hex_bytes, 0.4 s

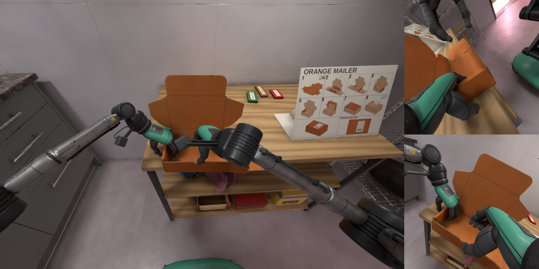R -9 377 291, -27 96 8, -15 -13 98, 47, tips 15 16 125, 21 79 126, 4 78 126, -13 78 122, -27 80 109. L -140 486 364, -2 100 -1, -100 -2 -2, 35, tips 15 -27 124, 21 -75 126, 5 -78 125, -12 -75 121, -28 -72 109. Base. Head -4 38. Camera 1286, 1 72 70, 100 -1 0

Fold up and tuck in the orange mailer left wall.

72A82C78E7FE8307B589280080E8008017FF7FF8008017FE800800800800800800800800800800800800AD58008008007FF83C8027FE8487FF80183E7FC800800800800800800800800
